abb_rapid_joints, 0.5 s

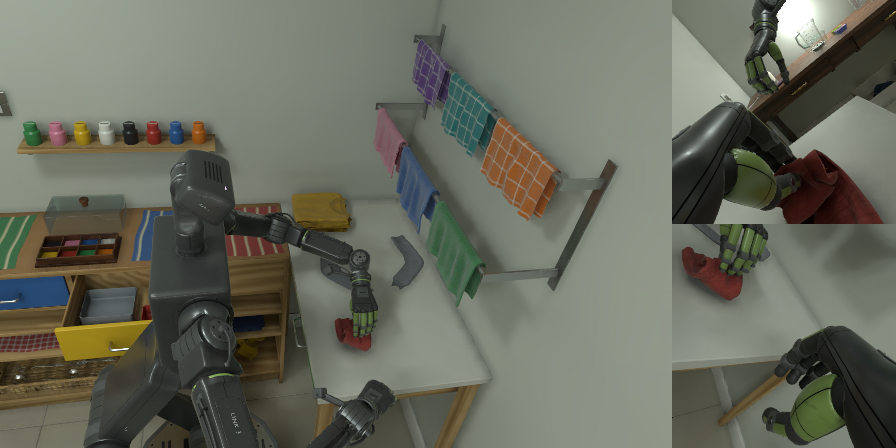R joints 51 80 -73 118 85 -23 -14, 429 -250 266, 18 18 -97, 68 68 26, 34, tips 15 22 124, 22 71 125, 4 71 125, -13 72 122, -28 74 109. L joints 52 29 -63 72 124 -64 -83, 472 15 234, -9 -49 -86, 14 85 -50, 2, tips 14 -34 125, 20 -52 126, 3 -49 127, -13 -47 122, -28 -49 110. Torso joints 426. Base. Camera 68 -898 1383, 25 76 -60, 97 -24 10
T_ROB_R: MoveAbsJ [51.2,80.2,-72.6,118.3,85.1,-23.3,-13.8], vmax, fine, tool0;
T_ROB_R: g_MoveTo 33.9;
T_ROB_R: Set_thumb [14.9,22.3,124.4];
T_ROB_R: Set_index [21.5,70.9,125.4];
T_ROB_R: Set_middle [3.9,71.5,125.3];
T_ROB_R: Set_ring [-12.6,72.2,121.5];
T_ROB_R: Set_little [-27.6,73.9,109.3];
T_ROB_L: MoveAbsJ [52.2,29.1,-62.9,72.0,123.9,-63.6,-83.0], vmax, fine, tool0;
T_ROB_L: g_MoveTo 1.9;
T_ROB_L: Set_thumb [14.4,-33.9,124.6];
T_ROB_L: Set_index [19.9,-52.2,126.1];
T_ROB_L: Set_middle [3.4,-49.3,126.5];
T_ROB_L: Set_ring [-12.9,-47.1,121.8];
T_ROB_L: Set_little [-27.6,-48.8,109.7];
Set_torso [426.0];
Set_base [0.0,0.0,0.0];

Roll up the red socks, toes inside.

T_ROB_R: MoveAbsJ [51.2,80.2,-72.6,118.2,85.1,-23.3,-13.9], vmax, fine, tool0;
T_ROB_R: g_MoveTo 34.2;
T_ROB_R: Set_thumb [15.0,22.4,124.4];
T_ROB_R: Set_index [21.5,70.5,125.4];
T_ROB_R: Set_middle [3.9,70.9,125.3];
T_ROB_R: Set_ring [-12.6,72.3,121.5];
T_ROB_R: Set_little [-27.5,73.5,109.3];
T_ROB_L: MoveAbsJ [41.7,31.3,-53.6,70.6,133.2,-63.4,-93.0], vmax, fine, tool0;
T_ROB_L: g_MoveTo 0.0;
T_ROB_L: Set_thumb [17.1,-58.3,115.6];
T_ROB_L: Set_index [19.8,-35.8,119.0];
T_ROB_L: Set_middle [4.2,-40.6,122.5];
T_ROB_L: Set_ring [-12.9,-47.8,121.8];
T_ROB_L: Set_little [-27.6,-49.2,109.6];
Set_base [0.1,0.0,0.0];
